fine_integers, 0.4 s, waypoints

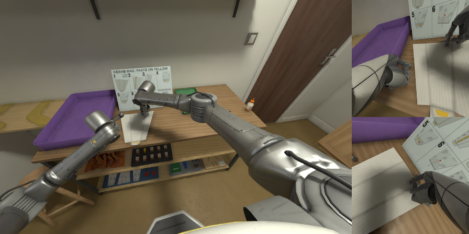R 759 34 31, -29 -10 -95, 88 35 -31, 0, tips 27 85 101, 31 118 131, 5 43 70, -11 41 63. L 632 199 40, -2 -27 -96, -85 -50 16, 0, tips 27 -84 102, 31 -114 134, 5 -43 69, -10 -41 64. Base. Head -14 44. Camera 133 -18 603, 70 -17 -70, -24 -97 0
75896,3373,3121,-16464,-24282,3742,0,2726,8530,10140,3106,11837,13124,542,4346,7031,-1065,4073,6340,63187,19859,3982,25167,-14166,1742,0,2700,-8425,10226,3060,-11441,13405,549,-4321,6924,-1032,-4078,6361,0,0,0,-2392,7701

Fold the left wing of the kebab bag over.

75566,3203,2356,-16326,-24081,4267,0,2731,8521,10139,3196,11836,13129,575,4293,7007,-1031,4043,6361,63525,19398,2320,25169,-14157,1754,0,2702,-8459,10263,3126,-11958,13153,571,-4338,6869,-1036,-4043,6393,-14,-9,4,-2389,7701
